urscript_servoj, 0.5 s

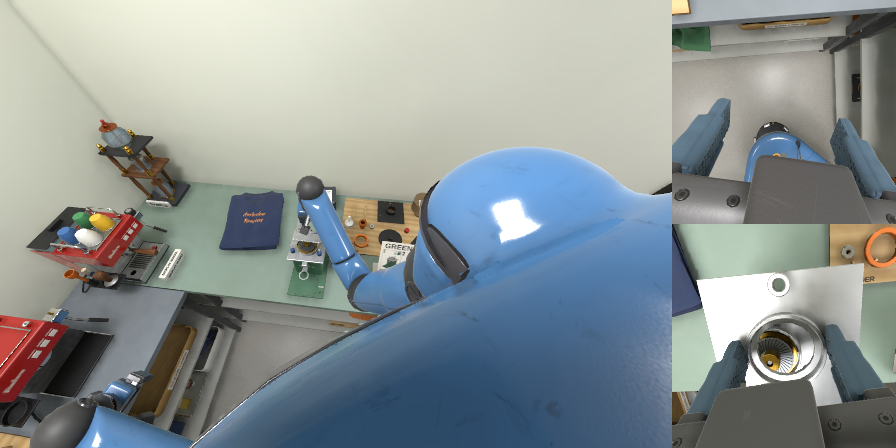R joints 6 12 112 -5 -113 31, 512 -278 1074, 17 -10 -98, -64 -77 -3, 73. L joints 30 -11 129 -1 -98 0, 376 387 1038, 29 18 -94, 50 -86 -1, 94. Torso joints 832. Base. Head -38 55. Camera 87 -44 1747, 45 -35 -82, -62 -79 0
servoj([0.1015, 0.2081, 1.9486, -0.0887, -1.9741, 0.5491]) # right
rq_move(57) # right
servoj([0.5187, -0.1930, 2.2466, -0.0090, -1.7053, 0.0032]) # left
rq_move(0) # left
set_torso([0.832])
set_base([0.000, 0.000, 0.0000])
set_head([-0.6632, 0.9603])

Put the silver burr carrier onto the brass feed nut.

servoj([-0.0286, 0.1722, 1.9362, -0.1260, -1.9631, 0.6625]) # right
rq_move(96) # right
servoj([0.5199, -0.1943, 2.2484, -0.0078, -1.7051, 0.0023]) # left
set_base([0.000, 0.000, -0.0001])
